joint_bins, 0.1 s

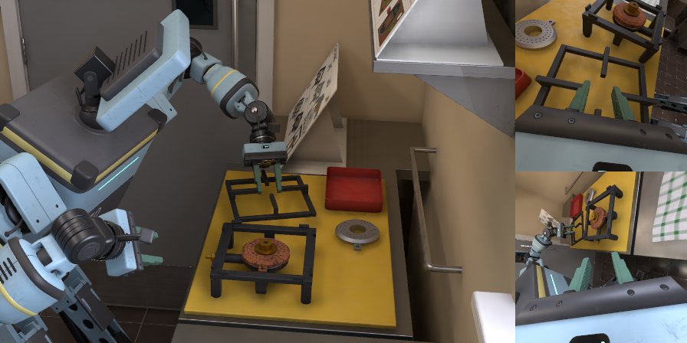R joints 59 74 -2 129 -55 71 26, 382 -236 236, 20 81 -55, 48 -57 -67, 38. L joints 68 105 -56 128 -41 35 -64, 398 340 81, 40 -67 -62, -86 -51 0, 40. Torso joints 387. Base. Camera 1033 -1342 1057, -33 83 -46, 93 37 1

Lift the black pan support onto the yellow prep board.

148 119 110 130 115 134 145 89 127 127 125 127 128 126 125 162 128 128 128 128
